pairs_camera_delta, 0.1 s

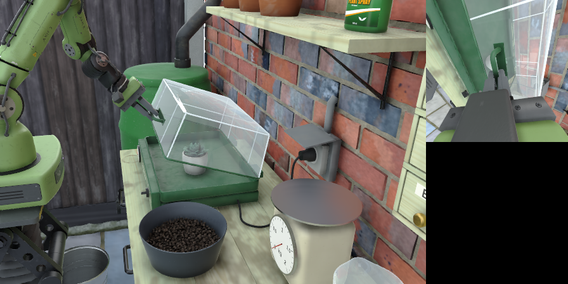R -192 -87 1207, 66 61 44, 70 -71 -8, 10. Camera 619, 1 -92 -38

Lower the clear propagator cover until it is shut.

position x=-23 y=+49 z=+16 rotation rx=-0.4 ry=-1.6 rz=+3.8 grip=-10
